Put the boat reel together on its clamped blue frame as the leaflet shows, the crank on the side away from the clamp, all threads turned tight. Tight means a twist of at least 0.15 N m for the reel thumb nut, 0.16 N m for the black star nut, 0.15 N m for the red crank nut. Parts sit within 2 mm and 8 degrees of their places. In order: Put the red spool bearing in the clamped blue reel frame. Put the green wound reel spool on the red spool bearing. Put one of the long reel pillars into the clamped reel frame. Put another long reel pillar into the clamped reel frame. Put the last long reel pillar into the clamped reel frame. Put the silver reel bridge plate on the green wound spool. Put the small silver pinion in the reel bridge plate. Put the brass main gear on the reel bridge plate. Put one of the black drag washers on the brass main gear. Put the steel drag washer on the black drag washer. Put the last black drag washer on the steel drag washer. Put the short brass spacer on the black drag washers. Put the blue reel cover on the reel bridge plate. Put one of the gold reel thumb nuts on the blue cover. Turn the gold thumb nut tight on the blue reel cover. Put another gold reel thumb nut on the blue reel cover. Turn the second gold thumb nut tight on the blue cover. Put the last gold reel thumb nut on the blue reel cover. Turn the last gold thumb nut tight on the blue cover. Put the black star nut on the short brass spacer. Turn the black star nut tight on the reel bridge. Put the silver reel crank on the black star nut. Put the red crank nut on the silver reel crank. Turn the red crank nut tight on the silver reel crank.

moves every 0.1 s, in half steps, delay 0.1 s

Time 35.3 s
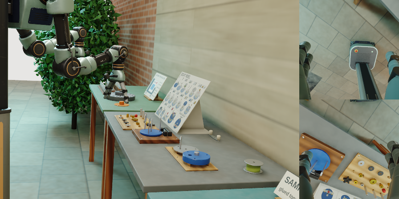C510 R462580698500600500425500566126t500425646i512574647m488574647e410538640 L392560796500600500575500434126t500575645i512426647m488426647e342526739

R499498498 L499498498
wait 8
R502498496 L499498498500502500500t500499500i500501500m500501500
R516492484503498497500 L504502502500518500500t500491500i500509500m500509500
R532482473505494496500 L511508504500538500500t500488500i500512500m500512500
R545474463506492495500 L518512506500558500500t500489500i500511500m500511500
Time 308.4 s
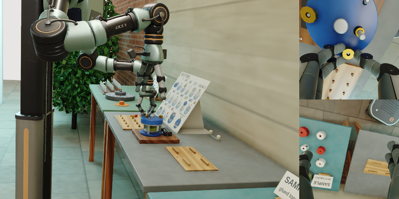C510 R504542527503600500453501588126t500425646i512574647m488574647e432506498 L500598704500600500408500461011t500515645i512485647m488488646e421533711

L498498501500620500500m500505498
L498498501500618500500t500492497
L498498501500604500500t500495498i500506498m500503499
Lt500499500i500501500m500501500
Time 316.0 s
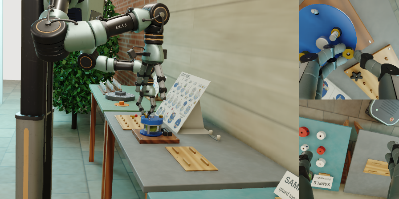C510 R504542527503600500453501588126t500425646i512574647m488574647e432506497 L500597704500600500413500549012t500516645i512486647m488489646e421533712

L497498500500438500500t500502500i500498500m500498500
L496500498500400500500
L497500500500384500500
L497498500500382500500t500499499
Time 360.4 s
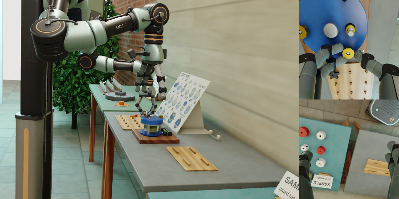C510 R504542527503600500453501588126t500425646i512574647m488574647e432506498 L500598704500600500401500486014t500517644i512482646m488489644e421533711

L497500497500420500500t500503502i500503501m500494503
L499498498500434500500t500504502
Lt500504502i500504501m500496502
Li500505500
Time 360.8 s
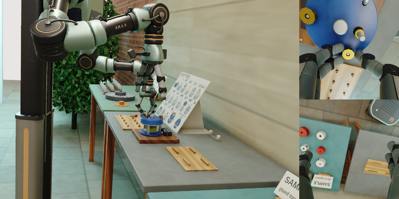C510 R504542527503600500453501588126t500425646i512574647m488574647e432506498 L500598703500600500414500449018t500519645i512484647m488484646e421534711

Li500506500
Lt500499500i500502499m500501500
Lt500490497i500507497m500508498
Lt500482493i500513494m500514495
Lt500478490i500518492m500517493
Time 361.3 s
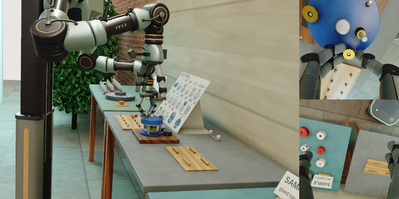C510 R504542527503600500453501588126t500425646i512574647m488574647e432506497 L500598703500600500415500448014t500517645i512487647m488486646e421534711

Lt500487494i500514494m500509496
L498498501500502500500t500487495m500508497
L498498501500516500500
L497498500500530500500
L497498500500538500500
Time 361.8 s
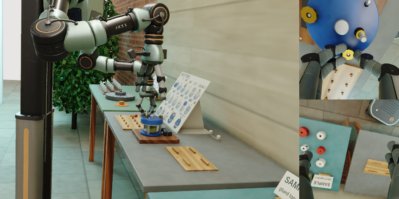C510 R504542527503600500453501588126t500425646i512574647m488574647e432506497 L500598703500600500412500452010t500516644i512488646m488488645e421534711

L497498500500540500500
L499498498499542498500t500486494i500515494m500509497
L497498497497540500500t500484493i500517493m500510496
L496498495498540501500t500482492i500519492m500510496
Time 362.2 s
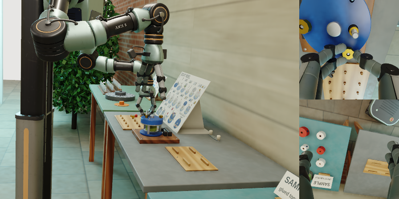C510 R504542527503600500453501588126t500425646i512574647m488574647e432506498 L500598704500600501403500477009t500515644i512487646m488490645e421534711

L498498494500540500500t500481491i500521491m500510496
L498498494500542500500m500511496
L495498494500540500500i500522490
L495500494498526501500
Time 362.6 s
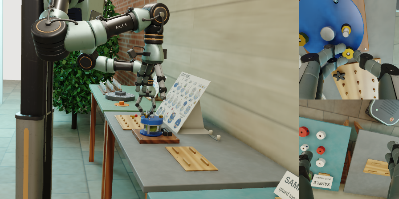C510 R504542527503600500453501588126t500425646i512574647m488574647e432506498 L500598704500600500400500505009t500515644i512486647m488491645e421533711

L496500493
hold
L495500491500500500500i500523489m500507496
hold
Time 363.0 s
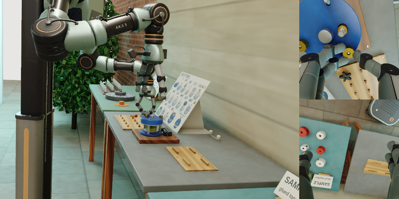C510 R504542528503600500453501588126t500425646i512574647m488574647e432506498 L500598704500600500401500517008t500515644i512486647m488493645e421533711

hold
L495500494t500485493i500518492m500505497
L495500497t500495498i500506498m500502499
Lt500501500i500499500m500499500
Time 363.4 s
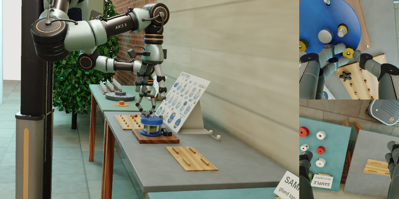C510 R504542527503600500453501588126t500425646i512574647m488574647e432506497 L500598704500600500401500517008t500515644i512486647m488493644e421533711

L496500495500494500500t500502500i500498500m500498500
L498500494500460500500t500503500i500497500m500497500
L498500494498424501500t500504500i500497500m500497500
L499500493498404501500i500497500m500497500
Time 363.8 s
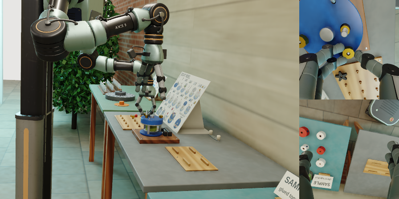C510 R504542527503600500453501588126t500425646i512574647m488574647e432506497 L500598704500600500400500499014t500518644i512484647m488489645e421533711

L501498494500404500500t500498501i500504500m500497501
L499498496500436500500t500497501m500497501
hold
Lt500496500i500505500
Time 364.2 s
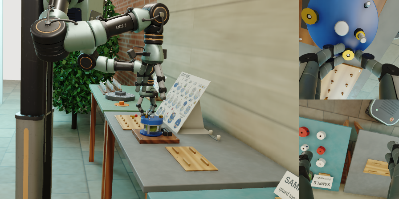C510 R504542527503600500453501588126t500425646i512574647m488574647e432506498 L500598703500600500415500448015t500517645i512486647m488484646e422534710

Lt500495500i500505500m500499500
Lt500499500i500501500
Lt500492497i500506497m500507498
Lt500486493i500511495m500513496
L498500501500502500500t500487494i500510495m500512496
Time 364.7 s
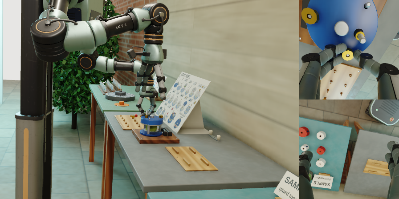C510 R504542527503600500453501588126t500425646i512574647m488574647e432506498 L500598703500600500415500448012t500515645i512488646m488484646e421534710

L498500501500516500500t500486493i500511495m500512495
L500498500500530500500i500510496
L499498498500538500500t500484492i500511495m500513495
L497498500500540500500t500482491i500512495m500515494
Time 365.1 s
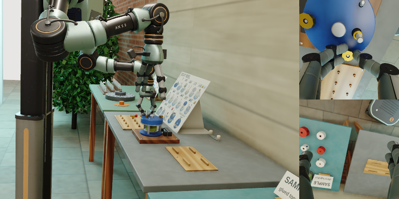C510 R504542527503600500453501588126t500425646i512574647m488574647e432506498 L500598703499600500408499460009t500514645i512490645m488485646e422534710

L497498500499542498500t500479490i500513494m500517493
L497498503499540498500i500511496
L497498503500540500500t500480490i500507497m500518493
L497498503500540500500m500518492
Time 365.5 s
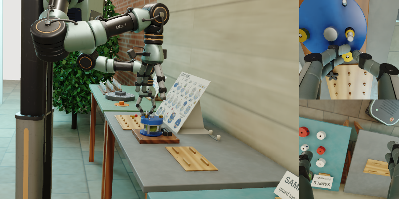C510 R504542527503600500453501588126t500425646i512574647m488574647e432506498 L500598703500600500401500488007t500513644i512494644m488485646e421534710

L498498501500542500500
L498498501500538500500
L498498501500526500500i500511495
hold
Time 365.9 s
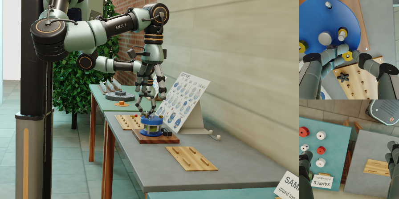C510 R504542527503600500453501588126t500425646i512574647m488574647e432506498 L500598703500600500401500515008t500513644i512491645m488485646e421534710

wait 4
Lt500484493i500508497m500513495
L498498501t500487494i500506498m500511496
L500498503t500493497i500503499m500506498
Lt500499500i500501500m500501500
L500500503t500501500i500499500m500499500
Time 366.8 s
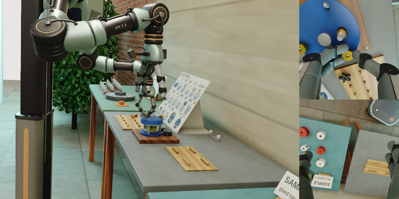C510 R504542527503600500453501588126t500425646i512574647m488574647e432506498 L500598703500600500401500516009t500514645i512491646m488485646e421534711

L498500504t500502500i500498500m500497500
Lt500502499i500497499
L498500507
Li500498500
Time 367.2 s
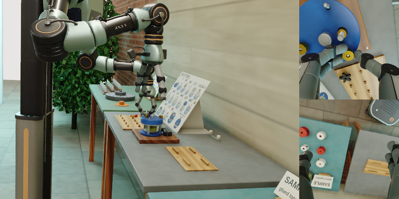C510 R504542527503600500453501588126t500425646i512574647m488574647e432506498 L500598703500600500401500517014t500517645i512489645m488482646e421533711

Lm500501500
Lt500503500i500492501m500498500
Lt500504501i500490501
Li500489501m500497500
Li500495501
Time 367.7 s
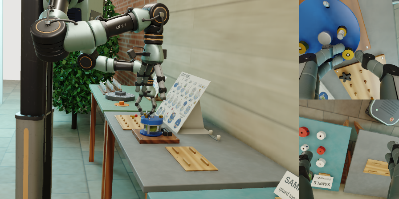C510 R504542527503600500453501588126t500425646i512574647m488574647e432506498 L500598704500600500401500517021t500519644i512482646m488481646e421533711

Li500500501
Lt500501500
Li500502500
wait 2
L498474501i500501500
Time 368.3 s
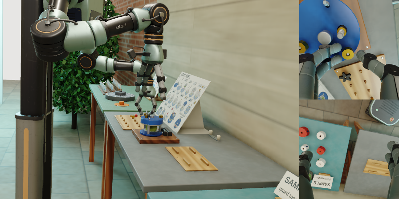C510 R504542527503600500453501588126t500425646i512574647m488574647e432506498 L500598704500600500401500517026t500522645i512479647m488479646e421533711

L498452507
L491448530
L483464561
L477492589
